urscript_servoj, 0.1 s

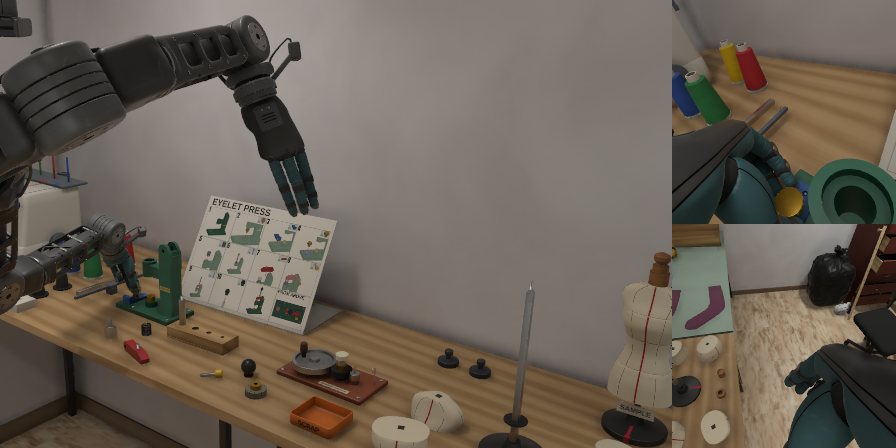R joints 122 11 -99 78 -85 97 -34, 578 12 526, 25 40 -88, 28 -90 -33, 96, tips 15 -12 123, 21 106 124, 4 106 125, -13 107 122. L joints -17 15 65 93 7 -66 56, 167 772 50, 31 0 -95, 31 -94 11, 28, tips 15 -25 124, 24 -69 126, 7 -68 126, -10 -40 65. Torso joints 414. Base. Camera 543 -1082 784, 8 96 -28, 100 -8 3
servoj([2.1217, 0.1956, -1.7203, 1.3630, -1.4810, 1.6950, -0.5919]) # right
rq_move(0) # right
set_thumb([0.015, -0.012, 0.123]) # right
set_index([0.021, 0.106, 0.124]) # right
set_middle([0.004, 0.106, 0.125]) # right
set_ring([-0.013, 0.107, 0.122]) # right
servoj([-0.2920, 0.2535, 1.1359, 1.6218, 0.1306, -1.1581, 0.9766]) # left
rq_move(181) # left
set_thumb([0.015, -0.025, 0.124]) # left
set_index([0.024, -0.069, 0.126]) # left
set_middle([0.007, -0.068, 0.126]) # left
set_ring([-0.010, -0.040, 0.065]) # left
set_torso([0.414])
set_base([0.000, 0.000, 0.0000])

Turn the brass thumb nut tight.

servoj([2.1213, 0.1969, -1.7196, 1.3678, -1.4796, 1.6949, -0.5885]) # right
servoj([-0.1539, 0.2221, 1.1328, 1.6176, -0.1621, -1.2888, 1.2765]) # left
rq_move(179) # left
set_thumb([0.014, -0.025, 0.124]) # left
set_base([0.000, 0.000, 0.0003])
